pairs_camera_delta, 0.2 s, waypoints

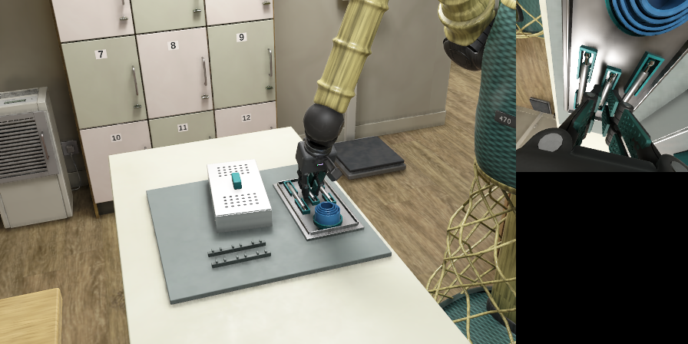R 126 34 1411, -7 62 78, -96 17 -22, 13. Base. Camera 763, -4 -87 -48

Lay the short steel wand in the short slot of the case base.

position x=+0 y=+0 z=+0 grip=+13 | base forward=+0 left=+0 turn_left=+0.0
